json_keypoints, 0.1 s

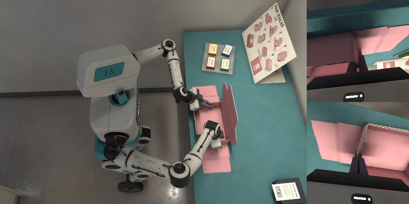R 564 -124 897, 26 1 -97, -5 100 0, 3. L 553 111 903, 73 2 -68, -3 100 0, 8. Base. Camera 275 -613 2329, -4 47 -88, 100 -1 -5
{"right": {"points": [532.6, -125.6, 1013.3, 564.3, -135.2, 897.4, 563.2, -112.5, 897.4]}, "left": {"points": [464.6, 108.6, 984.7, 552.2, 125.1, 903.3, 553.1, 97.6, 903.3]}, "base": [0.0, 0.0, 0.000]}

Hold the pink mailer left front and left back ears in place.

{"right": {"points": [533.3, -126.3, 998.7, 563.6, -136.7, 882.4, 562.2, -112.1, 882.5]}, "left": {"points": [465.8, 108.2, 984.7, 553.4, 125.3, 903.2, 554.3, 96.6, 903.2]}, "base": [-0.1, 0.1, 0.000]}
